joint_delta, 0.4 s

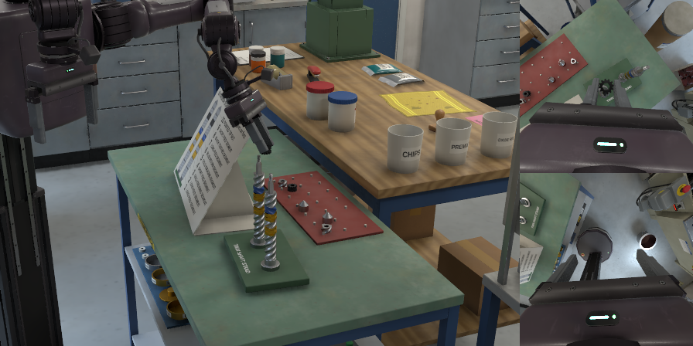R joints -20 141 48 118 -77 48 155, 396 -200 468, 0 0 -100, 0 -100 0, 110. L joints 101 75 -100 128 -76 -25 -27, 474 305 289, 49 11 -86, 22 -98 0, 26. Torso joints 832. Base. Camera 1398 -1026 924, -53 75 -40, 82 58 0

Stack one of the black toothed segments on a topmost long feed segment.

R499500500499500500500500 L494517500531497492509490 B500500500
